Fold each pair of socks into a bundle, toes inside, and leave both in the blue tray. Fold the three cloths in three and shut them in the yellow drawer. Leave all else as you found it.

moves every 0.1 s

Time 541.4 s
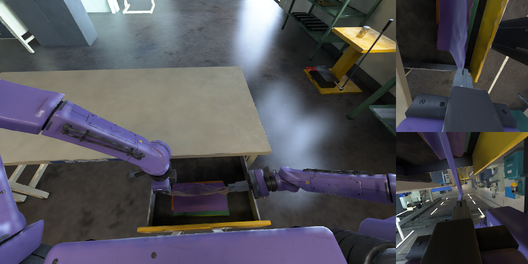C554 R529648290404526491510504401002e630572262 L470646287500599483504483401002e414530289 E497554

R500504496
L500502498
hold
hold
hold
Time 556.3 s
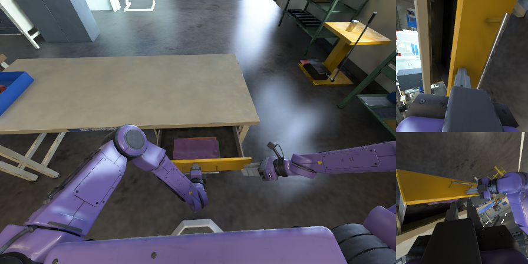C554 R549654311427566518445460426024e620544273 L496680330497552585502585448000e450586303 E497554

L498499529
L498499529
L499500529e498496501
L499500529e497497501
L499500529
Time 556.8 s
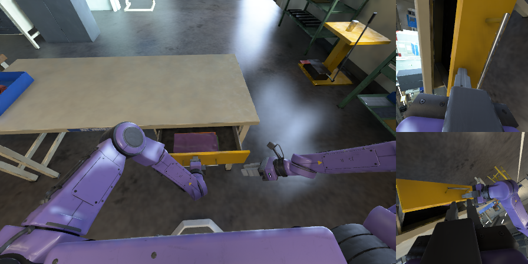C554 R549654311427566518445460426024e620544274 L496680340497552585502585448000e450584304 E497554

L498500529
L498499528
L498500528
L498499528
L498500529
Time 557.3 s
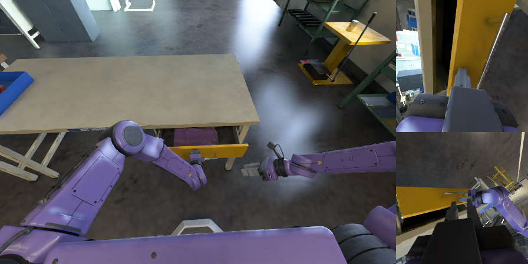C554 R549654311427566518445460426024e620544274 L496680350497552585502585448000e449582304 E497554

L498500528
L498500529
L499500528
L499500528
L499500528e500502499
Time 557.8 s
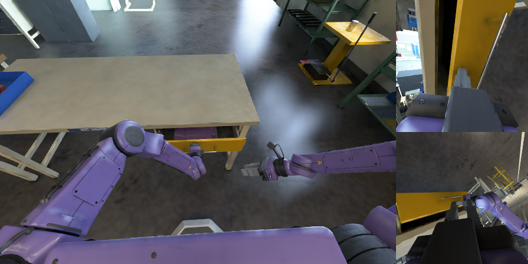C554 R549653311427566518445460426024e620544274 L495680360496552585502586448000e451582304 E497554

L499500527e499503499
L499500526
L499500525
L499500523
L499500521
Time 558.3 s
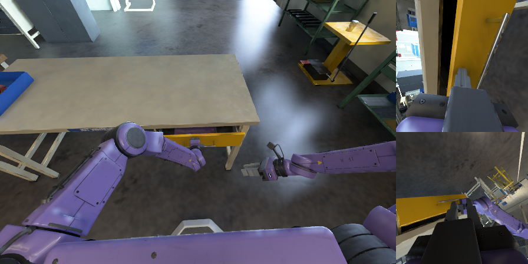C554 R549654311427566518445460426024e620545274 L495680369496552585502586448000e451584304 E497554

L499500518
L499500515
L499500512
L499500510
hold
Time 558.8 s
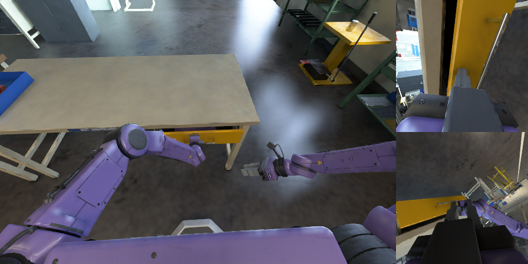C554 R549654311427566518445460426024e620545273 L494680374496552585502586448000e452585303 E497554

hold
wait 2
L500499503
L500499505
L500499507501499500500
L500499508
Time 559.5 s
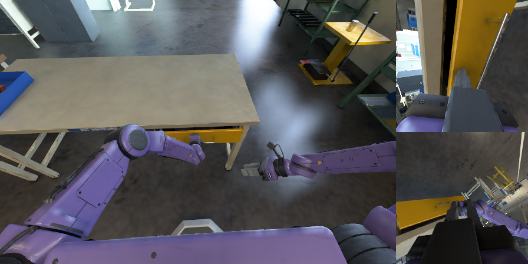C554 R549654311427566518445460426024e620544273 L494680375496552585502586448000e452585303 E497554

L500499508
L499499508
L499499509
L499499509
L499499508
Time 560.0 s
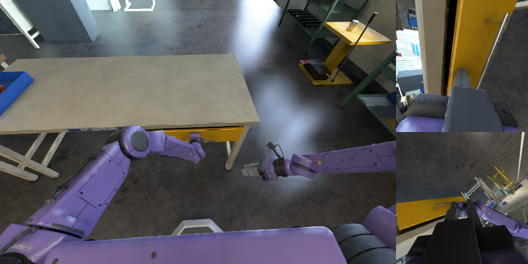C554 R549654311427566518446460426024e620545273 L494680378496552586502586449000e453586303 E497554

L499499507
L500499507
L500499507
L500499507
hold
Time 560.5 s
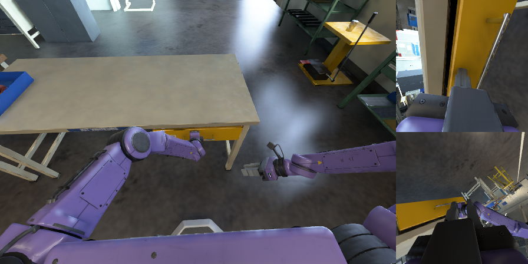C554 R549654311427566518445460426024e620545273 L494680380496552586502586448000e453587302 E497554

L500499505
L500499504
L500499505
L500499505
L500499505
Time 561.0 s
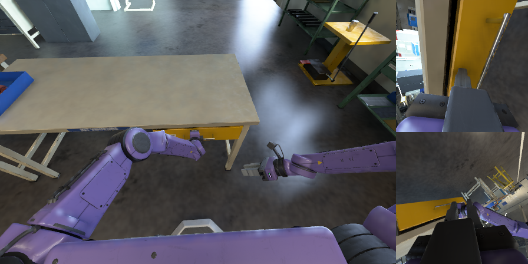C554 R549654311427566518446460426024e620545273 L494680381496552586502586448000e454587302 E497554

L500499505
L500499504
L500499504
L500499503
L499500502
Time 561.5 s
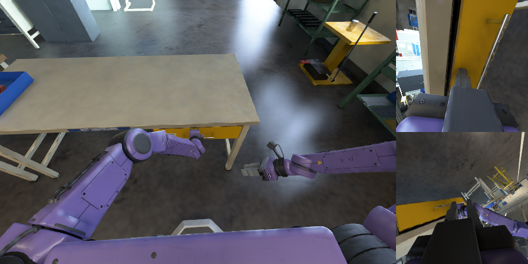C554 R549654311427566518446460426024e620545273 L494680383496551586502586449000e454587302 E497554

L499500503
hold
L499500504
hold
L499500505
L499500506
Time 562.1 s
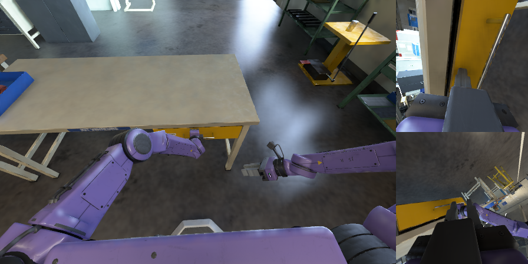C554 R549654311427566518446460426024e620545274 L494680383496551586502586449000e454588302 E497554

L499500507500500500500
L500501501
hold
hold
hold
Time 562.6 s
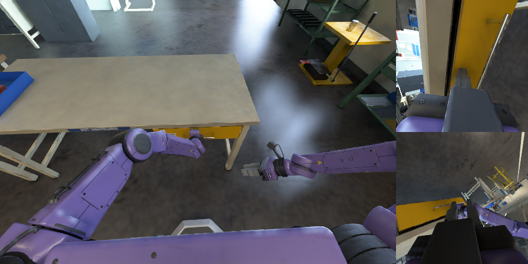C554 R549654311427566518446460426024e620545273 L494680383496551586502586449000e454587302 E497554

hold
hold
L500499497
L500498493
L500497485
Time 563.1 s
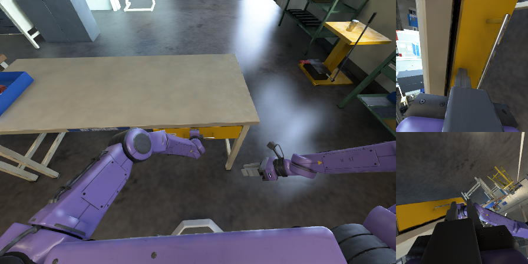C554 R549654311427566518446460426024e620545273 L494680382496551586502586449000e454587302 E497554

L500495477
L501495471
L501494468
L501495467
L501494468500500500500
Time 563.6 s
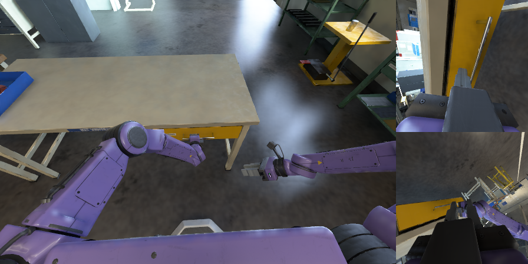C554 R549654311427566518446460426024e620545273 L494678372496551586502586449000e452582303 E497554

L501496476
hold
hold
hold
hold
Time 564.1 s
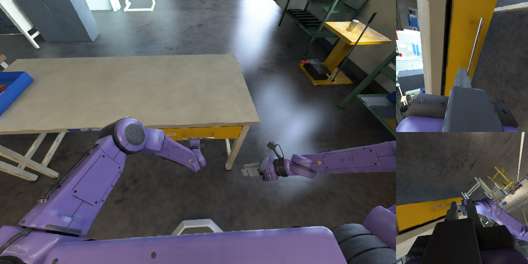C554 R549654311427566518446460426024e620545273 L495677366496551586502586449000e451579304 E497554

R500500500500500500540 L497499493499500500540e493497501
R500500500500500500540 L493497484498500500540
R500500500500500500540 L486495472498500500540
R500500500500500500540 L481494462497500500540
R500500500500500500540 L479493456497500500540
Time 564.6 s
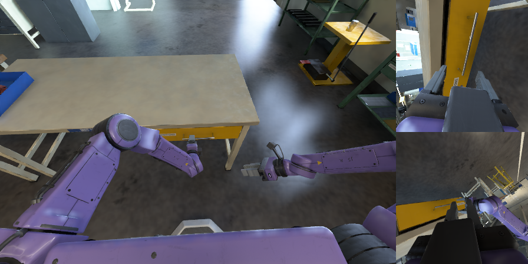C554 R549654311427566518446460426024e620545273 L491676358496554584502584446082e448577305 E497554

R500500499500500500540 L478493453497500500522
R500500499500500500540 L479493455497500500500e480486503
R500500500500500500530 L479494458497500500500
L483495465497500500500
R499499500 L486495473
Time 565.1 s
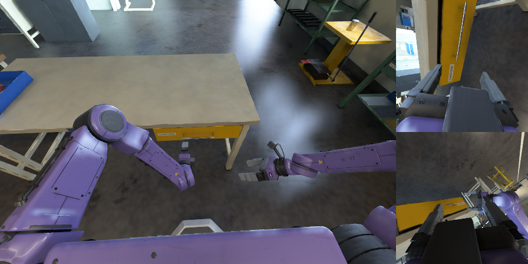C554 R549653311427566518446460426094e620543273 L483672342497557582502582443093e441570306 E497554

L491497483
hold
R500500500
hold
hold
E503499
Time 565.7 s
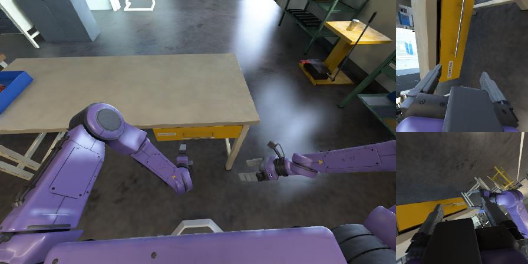C554 R549653311427566518446460426094e620543273 L482671339497557582502582443093e440569306 E497554

E519492
E548480
E581467
E602458
E604457
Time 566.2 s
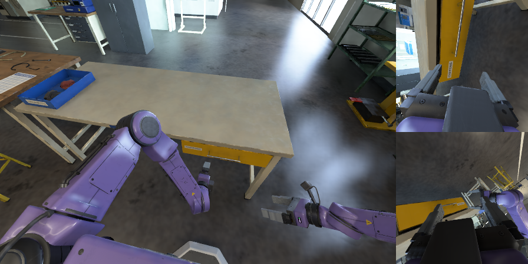C548 R567655294434566536428460443094e626545239 L510673338518557580487582444093e461571317 E512548

E584465
hold
hold
hold
hold
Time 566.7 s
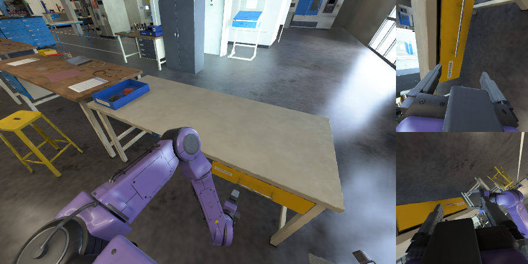C541 R583657270447566554415460465094e624548201 L540676329540557572472582450093e487574323 E528541

hold
hold
hold
hold
hold
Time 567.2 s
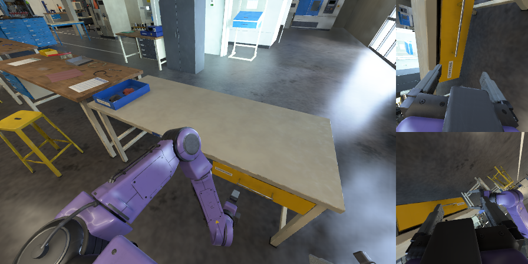C541 R583657270447566554415460466094e624548200 L541676329540557571472582450093e488574323 E529541

hold
hold
hold
hold
hold
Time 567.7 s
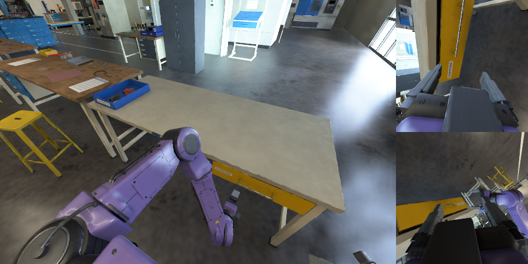C541 R583657270447566554415460466094e624548200 L541676329540557571472582450093e488574323 E529541

done
